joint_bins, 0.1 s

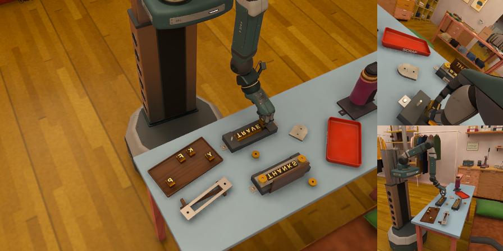R joints -18 56 125 -39 12, 484 165 793, -2 13 -99, 99 15 0, 7, tips 15 31 124, 15 63 125, 7 44 68. Torso joints 712. Camera 1160 -403 1894, -55 22 -80, 39 92 -1

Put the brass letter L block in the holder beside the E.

128 130 128 124 132 0 128 128 128 128 128 128 128 128 128 128
